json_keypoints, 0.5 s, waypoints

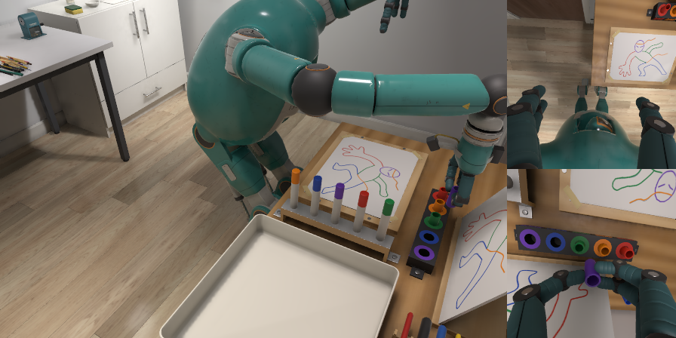R 635 -315 895, -2 6 -100, -19 98 6, 10, tips 0 -16 129, 12 12 130, -12 12 131. L 371 23 1128, 0 0 -100, 0 -100 0, 126, tips 0 75 145, 12 -74 147, -12 -74 147. Base. Camera 594 -1041 1424, -42 68 -60, 86 51 -1
{"right": {"points": [637.4, -322.0, 1014.8, 638.3, -329.9, 894.1, 632.4, -300.0, 895.9], "thumb": [0.0, -15.5, 128.7], "index": [11.5, 11.7, 130.1], "middle": [-11.5, 12.4, 130.7]}, "left": {"points": [371.5, 23.3, 1247.7, 371.6, -49.8, 1127.7, 371.4, 96.3, 1127.6], "thumb": [0.0, 75.1, 145.4], "index": [11.5, -74.0, 146.6], "middle": [-11.5, -74.0, 146.6]}, "base": [0.0, 0.0, 0.000]}

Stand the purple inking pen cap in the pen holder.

{"right": {"points": [624.6, -438.2, 1002.4, 623.2, -436.6, 882.0, 612.0, -420.1, 884.0], "thumb": [0.0, -11.0, 126.6], "index": [11.5, 7.9, 128.2], "middle": [-11.5, 7.5, 128.4]}, "left": {"points": [371.5, 23.3, 1247.6, 371.6, -49.8, 1127.6, 371.4, 96.3, 1127.5]}}
